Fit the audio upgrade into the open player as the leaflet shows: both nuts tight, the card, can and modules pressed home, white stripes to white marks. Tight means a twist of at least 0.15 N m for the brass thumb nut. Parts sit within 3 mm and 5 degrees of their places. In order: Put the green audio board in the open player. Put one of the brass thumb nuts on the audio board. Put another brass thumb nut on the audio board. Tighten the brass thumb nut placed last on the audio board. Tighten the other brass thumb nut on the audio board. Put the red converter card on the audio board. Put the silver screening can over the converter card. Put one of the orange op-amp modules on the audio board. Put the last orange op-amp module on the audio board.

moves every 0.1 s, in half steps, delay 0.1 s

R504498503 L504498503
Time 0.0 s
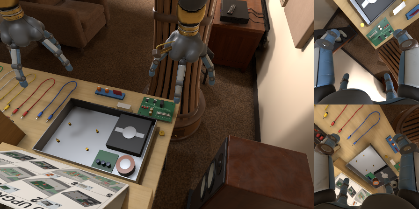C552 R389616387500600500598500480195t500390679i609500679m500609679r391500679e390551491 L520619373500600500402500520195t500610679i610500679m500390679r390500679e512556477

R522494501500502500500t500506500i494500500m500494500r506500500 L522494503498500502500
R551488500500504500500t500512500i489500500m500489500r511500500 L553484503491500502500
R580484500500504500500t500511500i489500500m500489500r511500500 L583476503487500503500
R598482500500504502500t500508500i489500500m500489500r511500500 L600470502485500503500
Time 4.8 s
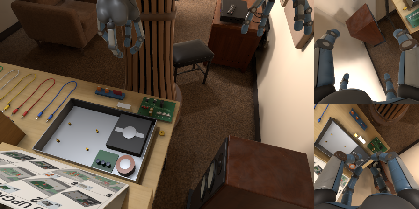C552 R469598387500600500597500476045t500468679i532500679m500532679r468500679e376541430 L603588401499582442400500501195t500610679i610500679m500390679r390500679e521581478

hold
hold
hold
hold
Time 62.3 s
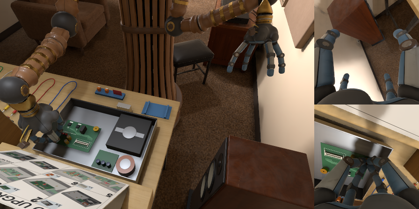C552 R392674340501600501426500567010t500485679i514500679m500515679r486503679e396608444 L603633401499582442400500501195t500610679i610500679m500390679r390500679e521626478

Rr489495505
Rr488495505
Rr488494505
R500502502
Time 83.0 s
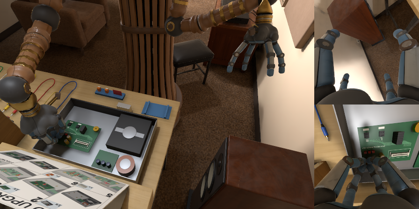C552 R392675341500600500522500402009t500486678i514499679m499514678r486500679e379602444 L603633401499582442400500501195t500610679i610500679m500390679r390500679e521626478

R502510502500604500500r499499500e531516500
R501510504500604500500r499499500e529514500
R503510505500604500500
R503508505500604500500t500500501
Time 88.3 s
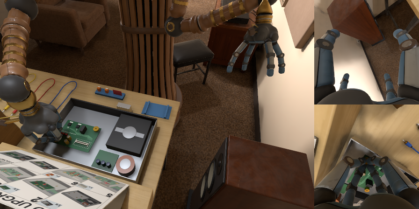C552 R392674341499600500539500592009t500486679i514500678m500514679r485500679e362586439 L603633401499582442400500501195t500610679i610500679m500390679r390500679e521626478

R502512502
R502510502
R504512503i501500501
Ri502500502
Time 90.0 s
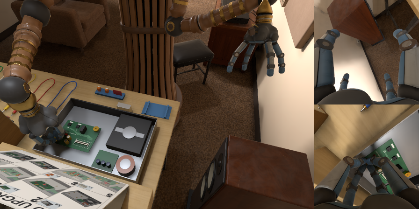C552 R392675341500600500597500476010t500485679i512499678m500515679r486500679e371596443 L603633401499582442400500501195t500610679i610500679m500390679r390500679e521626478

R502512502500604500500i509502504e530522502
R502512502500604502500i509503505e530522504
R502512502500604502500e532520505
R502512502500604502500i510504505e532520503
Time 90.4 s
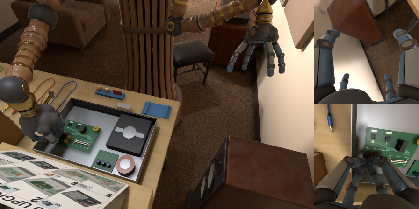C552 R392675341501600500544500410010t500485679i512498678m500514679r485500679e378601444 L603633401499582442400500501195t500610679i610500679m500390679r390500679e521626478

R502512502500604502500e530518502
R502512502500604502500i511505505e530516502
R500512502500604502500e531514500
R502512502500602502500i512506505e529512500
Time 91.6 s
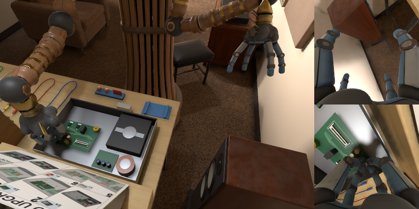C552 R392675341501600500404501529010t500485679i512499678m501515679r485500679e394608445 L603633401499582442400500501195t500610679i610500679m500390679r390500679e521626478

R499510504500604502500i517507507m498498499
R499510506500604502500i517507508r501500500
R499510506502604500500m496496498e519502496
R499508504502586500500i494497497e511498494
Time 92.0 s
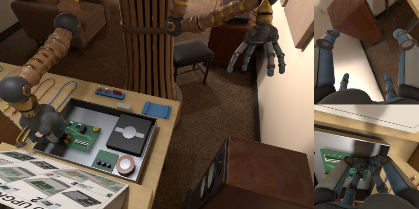C552 R392675341500600500451500587010t500485679i527505684m503515679r485501679e400610445 L603633401499582442400500501195t500610679i610500679m500390679r390500679e521626478

R499508504500546500500i489498495m494498499
Ri491500495m493498499
R499508504m493498500r500497501
Ri497499499
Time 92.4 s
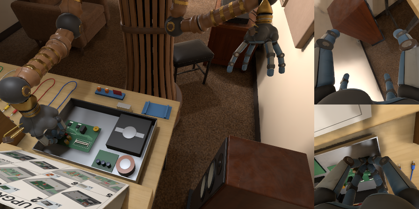C552 R392675341500600500478500598010t500485679i516501679m501514678r486502678e400610445 L603633401499582442400500501195t500610679i610500679m500390679r390500679e521626478

R500502502t500501499m494498500
R500490502r500497500
R500482502500482500500t500495499i505500500m496504499r495497500
R500486502500440500500t500492500i508500500m502507500r492500500
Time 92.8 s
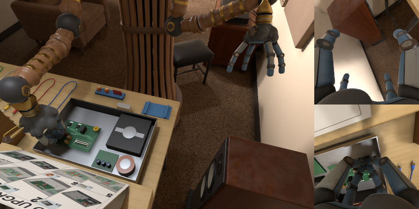C552 R392674340500600500477500597008t500486678i514500679m496514679r485499679e400610445 L603633401499582442400500501195t500610679i610500679m500390679r390500679e521626478

R501494504500410500500m504508500r493501500
R501498504500400500500r496502500
R499498504500398500500e472490496
R500498502500396500500
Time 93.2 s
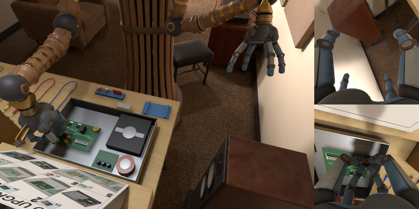C552 R392673341500600500421500562023t500478679i521500679m499521678r479500679e396609445 L603633401499582442400500501195t500610679i610500679m500390679r390500679e521626478

R500500502500396500500m501500500
R502498500500398498500
R500498502500398498500e473486494
R500498502500398498500
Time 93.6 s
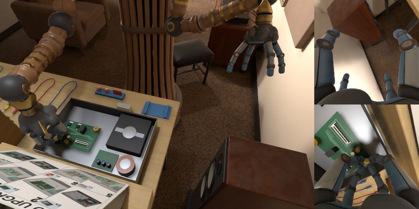C552 R392673341500600500401500488024t500478679i522500679m500522679r478500679e390607445 L603633401499582442400500501195t500610679i610500679m500390679r390500679e521626478

R499498504500398500500
R500498502498398500500
R502498502500398498500e471482494
R502498502500398498500
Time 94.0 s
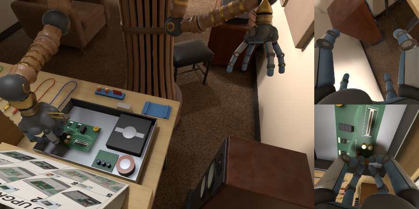C552 R392673341500600500438500421024t500478679i522500679m500522679r478500679e385605445 L603633401499582442400500501195t500610679i610500679m500390679r390500679e521626478

R500498502500398500500
R500498502500398500500
R500496502500398500500e471476490
R500496502500398498500
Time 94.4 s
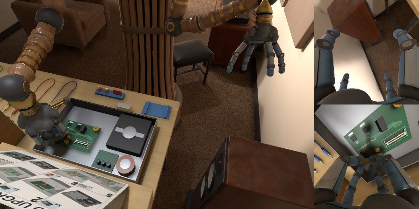C552 R392673341500600500512500401024t500478679i522500679m500522679r478500679e379602445 L603633401499582442400500501195t500610679i610500679m500390679r390500679e521626478

R502502502500418498500
R502510502500458500500
R502514502
R502514502
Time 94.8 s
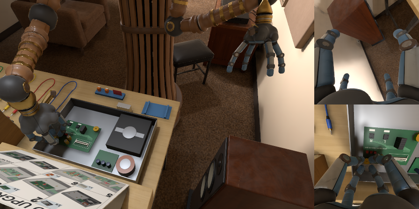C552 R392674341500600500557500418024t500478679i522500679m500522679r478500679e376600444 L603633401499582442400500501195t500610679i610500679m500390679r390500679e521626478

R502510502
hold
hold
hold
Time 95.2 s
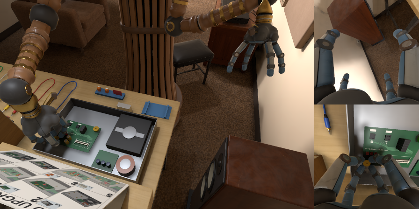C552 R392676341500600500556500417024t500478679i522500679m500522679r478500679e377600444 L603633401499582442400500501195t500610679i610500679m500390679r390500679e521626478

Rt500504500i495500500m500496500r505500500
hold
Rt500505500i499500500m500498500r505500500
R502500502t500509495i486500492m500487493r514500492
Rt500519487i471500480m500472481r529500480
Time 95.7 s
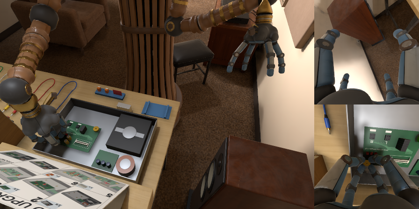C552 R392676341500600500556500417019t500482679i520500679m500520679r481500680e377600444 L603633401499582442400500501195t500610679i610500679m500390679r390500679e521626478

Rt500527480i459500468m500460469r540500468
R502504502t500520486i468499477m500470478r531500477
R501510504t500517488i468500477m500470478r530500477
R501514504t500518487i467500476m500469477r531500476
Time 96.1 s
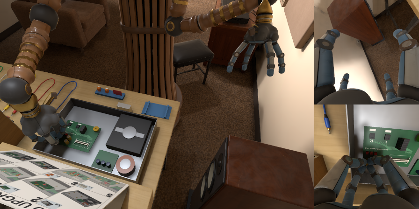C552 R392676341500600500556500417007t500488675i515500676m500514676r486500676e377600444 L603633401499582442400500501195t500610679i610500679m500390679r390500679e521626478

Rt500519487i467500475m500468476r532500475
Rt500519486i466500474m500467475r533501474
Rt500520486i465500473m500467474r534500473
hold
R501514504500518500500
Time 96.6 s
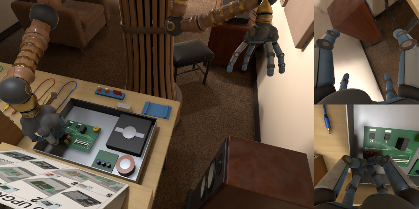C552 R392676340500600500556500417007t500487675i515500676m500514676r486500676e377600444 L603633401499582442400500501195t500610679i610500679m500390679r390500679e521626478

R501514504500556500500
R501514504500584500500e522514501
R501514504500596500500e522514501
R501514504500598500500
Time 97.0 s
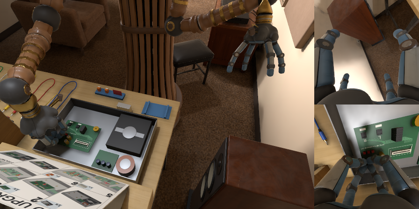C552 R392676340500600500514500401006t500488675i515497676m503513676r487502676e380602444 L603633401499582442400500501195t500610679i610500679m500390679r390500679e521626478

R503514505500598502500
R503514505500598500500
R502514502498600498500
R502514502496582497500
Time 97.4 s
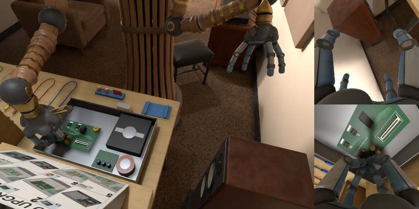C552 R392676341499600501445500416006t500488675i515497676m503513676r487502676e386605444 L603633401499582442400500501195t500610679i610500679m500390679r390500679e521626478

R502514502498544498500e507506504
hold
hold
hold
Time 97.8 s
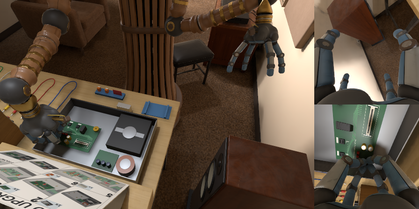C552 R391676341500600500425501434006t500488675i515497676m503513675r487502676e387606445 L603633401499582442400500501195t500610679i610500679m500390679r390500679e521626478

R504514503500526500500
R504514503500550500500
R504514503500558500500
R504514501500554500500
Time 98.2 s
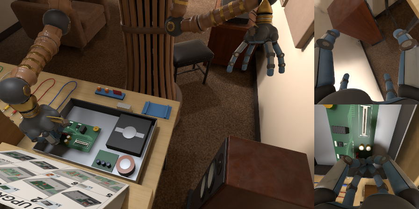C552 R391676341500600500412501453006t500488675i515497676m503513675r487502676e389607445 L603633401499582442400500501195t500610679i610500679m500390679r390500679e521626478

R504514501500536500500
hold
hold
R502508500r532498474
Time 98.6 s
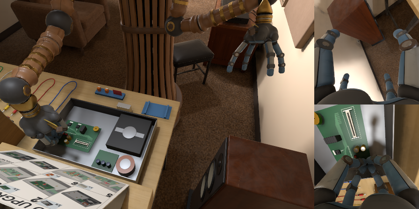C552 R392676341500600500405500470006t500488675i515497676m503513676r487502676e390607445 L603633401499582442400500501195t500610679i610500679m500390679r390500679e521626478

R502502500t500513491i473503482m497476483r524498482
R502500500t500501499i491503495m497494496r506498495
Rt500492504i505503502m497507503r493498502
R504494501t500490504i507504503m497509504r491498503
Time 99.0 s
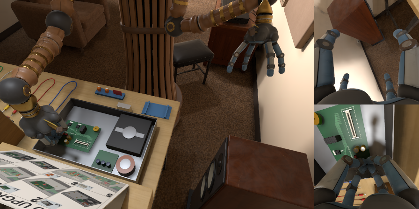C552 R392676341500600500404501470007t500487675i515496676m503513676r486502676e390607445 L603633401499582442400500501195t500610679i610500679m500390679r390500679e521626478

R504490503t500489504i509504503m497510504r491497503
R502492502t500495502i505501502m499505502r495499502
Rt500499500i501500500m500501500r499500500
Rt500501500
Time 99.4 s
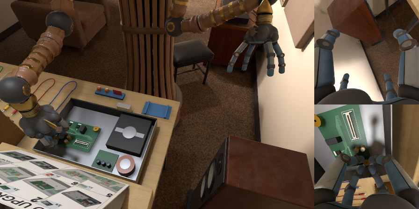C552 R392675341500600500404501472025t500477679i522500679m500522679r478500679e390607445 L603633401499582442400500501195t500610679i610500679m500390679r390500679e521626478

R500498502
Rt500501500
hold
R505486505
R513466507500496500500
R532456513500484500500t500502499i498500499m500498499r502500499e498498502
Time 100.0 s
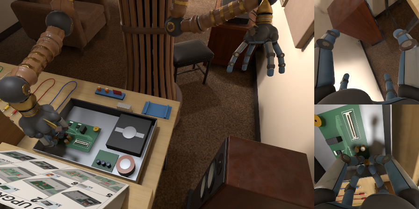C552 R393673341500600500404501471024t500478679i522500679m500522679r478500679e390608446 L603633401499582442400500501195t500610679i610500679m500390679r390500679e521626478

R557462520500468500500t500507497i491500496m500491496r509500496e501502504
R572476525500456500500t500502499i498500499m500498499r502500499
R581488525500452500500t500506497i492500496m500492496r508500496
R583496525500452500500t500498502i503500503m500503503r497500503
